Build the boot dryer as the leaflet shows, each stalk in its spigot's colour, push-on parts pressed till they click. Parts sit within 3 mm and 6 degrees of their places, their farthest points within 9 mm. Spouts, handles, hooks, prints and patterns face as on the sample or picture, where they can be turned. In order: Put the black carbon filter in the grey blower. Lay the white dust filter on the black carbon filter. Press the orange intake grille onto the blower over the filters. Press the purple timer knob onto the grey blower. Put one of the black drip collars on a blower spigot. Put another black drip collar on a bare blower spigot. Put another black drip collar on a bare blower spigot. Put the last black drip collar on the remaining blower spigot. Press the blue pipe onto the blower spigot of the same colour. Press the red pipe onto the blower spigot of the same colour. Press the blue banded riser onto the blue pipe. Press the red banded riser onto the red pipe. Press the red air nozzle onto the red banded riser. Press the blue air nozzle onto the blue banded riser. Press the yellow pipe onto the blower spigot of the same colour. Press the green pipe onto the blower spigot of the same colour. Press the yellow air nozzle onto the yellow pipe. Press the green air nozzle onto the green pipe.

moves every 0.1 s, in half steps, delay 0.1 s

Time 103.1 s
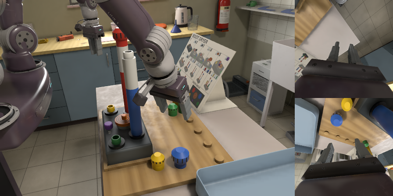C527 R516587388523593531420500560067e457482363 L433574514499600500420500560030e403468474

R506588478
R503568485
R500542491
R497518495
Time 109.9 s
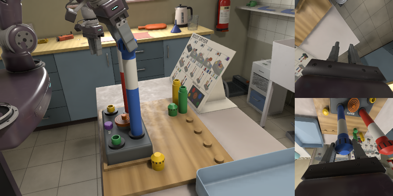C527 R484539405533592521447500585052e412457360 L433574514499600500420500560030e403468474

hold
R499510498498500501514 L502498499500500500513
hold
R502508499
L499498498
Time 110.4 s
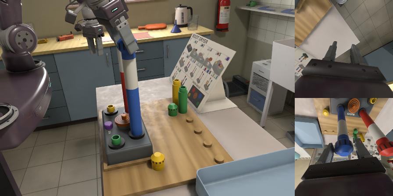C527 R484540405532593520447500585066e412457360 L433574514499600500420500560043e403468474

R498494497 L501498497
R496474497 L519502489502504499500
R499454498 L543508483503508498500
R502444495 L569512475505510497500
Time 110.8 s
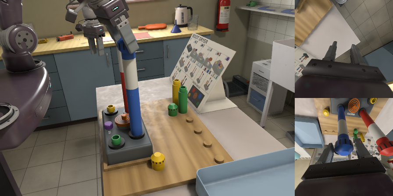C527 R484538405532593520447500585066e412457360 L435574513500600500421499561043e404469474

R503440489 L586514470505514497500
R511452471500506500500 L594516468506516494500
R523470451500512500500 L593516466505516493500
R541486447499516498500 L593516466505514493500
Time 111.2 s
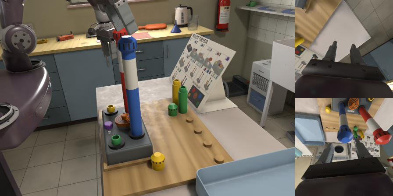C527 R484527403532593520448500585066e408456358 L450577509501600504426498567043e413472473

R558502451497518499500 L595516465504514491500
R575520467498516501500 L596516467504516491500
R584536482500514500500 L596516467504516491500
R581550493500514500500 L596518467504516491500
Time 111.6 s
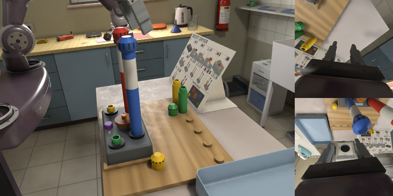C527 R495525393534593515458500591066e415457360 L471581502506600507434499575043e425477471

R570556497501512497500 L595516465504516491500
R547550499501510497500 L593516466504516491500
R527540499 L591516467502516492500
R512522500 L593516466502516492500
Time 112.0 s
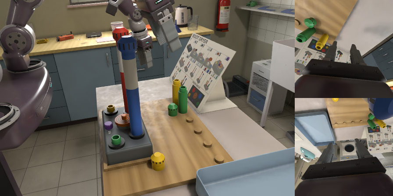C527 R513537392535593512468500595066e430461364 L495586494513599510445499583043e436485468

R502506499502502499500 L593518466504516491500
L590520468504514491500
L584522469504514491500
L564526475503512494500
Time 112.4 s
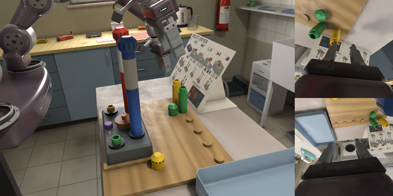C527 R515540392536593512469499595066e432462365 L515590487519598510455499589043e447497465

L540526485
L518514495501502497500
L503502498501502497500
hold
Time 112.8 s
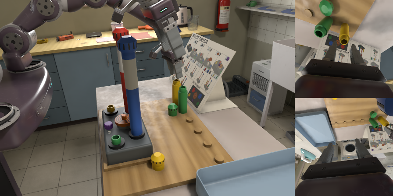C527 R515540392536593512469499595066e432462365 L525595483521597511459499591043e453506463

L497498499
hold
hold
L498498501
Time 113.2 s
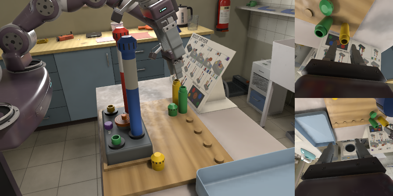C527 R514540392536593512469499595066e432462365 L525595483522597511460499592043e453505463

L498498501
L498498501
hold
hold
L496516497499500498500
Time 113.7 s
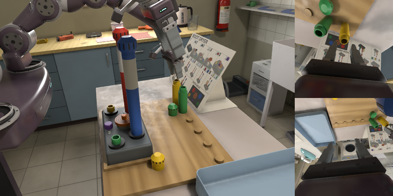C527 R514540392536593512469499595066e432462365 L526595484522597511460499592043e453506463

L495534496
L496536497499500498500
L497530499
L497514499
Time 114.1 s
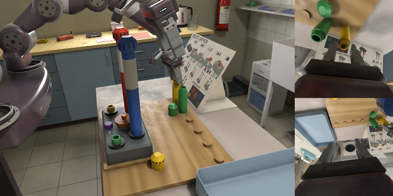C527 R515540392536593512469499595066e432462365 L525602483523597510460500592043e454509464

L497502499
hold
hold
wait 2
L497498499500500500475
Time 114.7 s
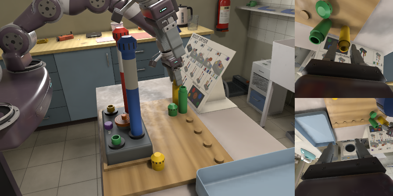C527 R514540392536593512469499595066e432462365 L525603483523597510460500592043e454510464

hold
hold
hold
L497484499
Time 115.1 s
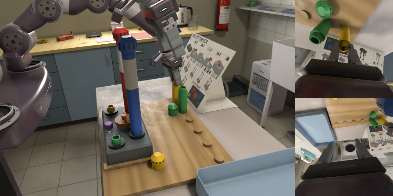C527 R515540392536593512469499595066e432462365 L525603483523597510460500592029e454510464

L497462499
L486448496
L463448491
L437456485
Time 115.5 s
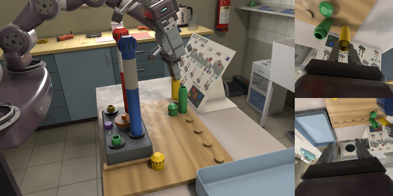C527 R515540392536593512469499595066e432462365 L523596483524597510460500592029e452505463

L413466480
L399472476
L394476475501498502500
L394480475
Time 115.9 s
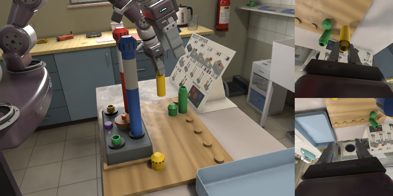C527 R514540392536593512469499595066e432462365 L505588478525596511460500592029e441489461

L395482472500500504500
L395484472500500504500
L394484470
Re500502500 L396482467499498503500e436458481
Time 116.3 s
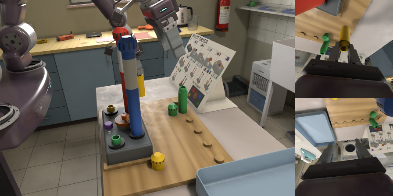C527 R515540392536593512469499595066e433462365 L482584472524596512459499591029e426477457

L397482464
L402480457
L410478445499498503500
Re500502500 L431476431498496501500e440472472
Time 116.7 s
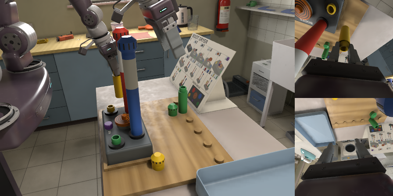C527 R514540392535593512469499595066e433462365 L463581465523597512459499591029e410468452

Re500504500 L463474418e469474474
Re500504500 L491482423497498502500e494484478
R500500500 L510498440496496500500e513500483
L513506463497498499500e516508488
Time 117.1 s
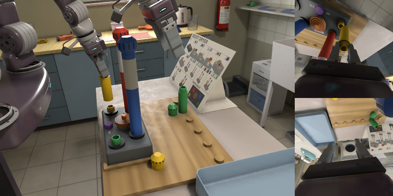C527 R514540391536593512469499595066e433463365 L454575448522597512456499590029e400463446

L506504483e509506495
Le503502498
hold
hold
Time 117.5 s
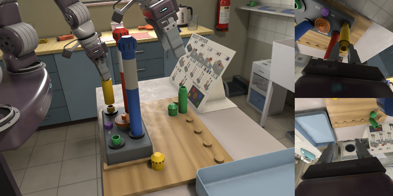C527 R515540392536593512469499595066e432463365 L456577444523597511456500590029e402464444

L498512501
L498524501
L498524501
L498520501
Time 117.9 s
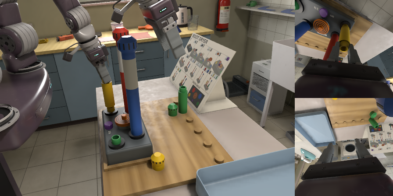C527 R514540392536593512469499595066e432463365 L456579445523597511456500590029e405466444

L496518500
L497518499
L498518501
L498518501
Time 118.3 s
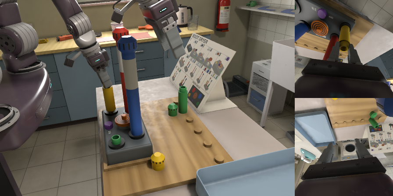C527 R514540392536593512469499595066e432463365 L456585445523597511456500590029e408468444

L497520499
L498526501
L499528503498500501500
L499522503
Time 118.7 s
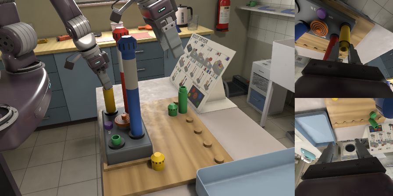C527 R514540391536592513469499595066e432463365 L456586445524596512455500589029e408470443

L499512503
L498502501
L498498501
L498494501
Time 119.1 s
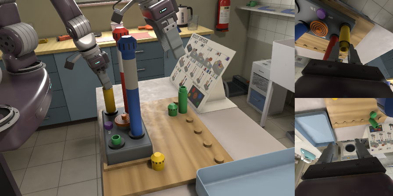C527 R514540391536593512469499595066e432463365 L456586445524596512455500589029e408470444

hold
hold
hold
R492498477500504500500 L498494501500500500514
R485498453500510500500 L498490501
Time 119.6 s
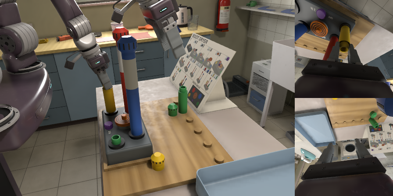C527 R515540391536593513469499595066e432463365 L456586445523597511455500590029e408470444

R480498431500516500500 L498472501
R477498419500520500500 L494458506
R479498429498518501500 L484456529503506501500
R483500450497514499500 L479468556505510504500
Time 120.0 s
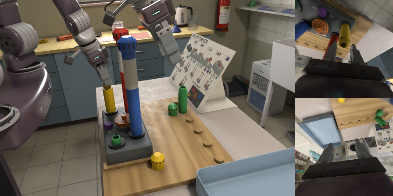C527 R511540378537592509480498598066e427461360 L456581445523597511455500590043e405466444

R491500475 L499490579506512506500
L528510590507514505500
L559520579506514503500
R503500501 L583522561504514503500
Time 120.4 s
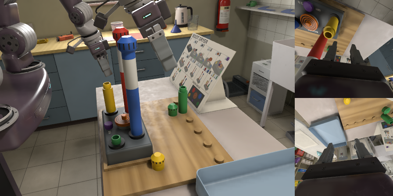C527 R509540371538592506486499599066e425461359 L456578460522597512464496593043e406464450

L599520541502512499500
L603518524501512497500
L605516512501512497500
L606516505499510498500
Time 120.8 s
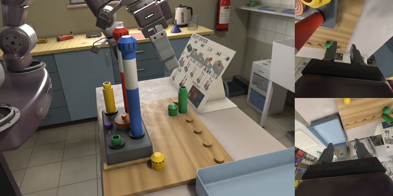C527 R510540371538592506486500599066e425461359 L477583470522597510474495596043e423471456

L607516495498510497500
R497498499 L608516487498510497500
L608518483498510497500
L606518480497510495500
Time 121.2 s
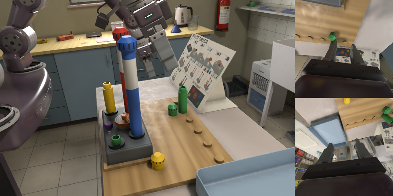C527 R509540371538592506486500599066e424461359 L500587470523597507481497598043e438481457

L604520476497510495500
L597522477498508497500
L575524483498506497500
L549524489498504497500
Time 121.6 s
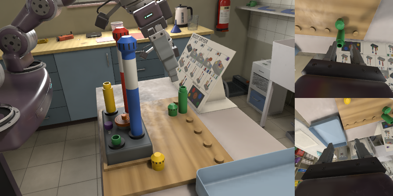C527 R509540371538592506486500599066e424461359 L520591466524597504487499599043e451497456

L524516493
hold
hold
hold
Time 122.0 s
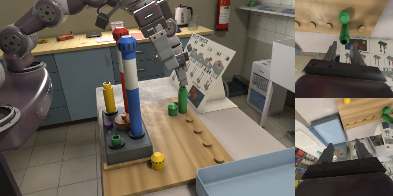C527 R509540371538592506486500599066e424461359 L530595464525597503489500599043e455504455

L500516500500502500500
L501534502
L498538501
L498528501
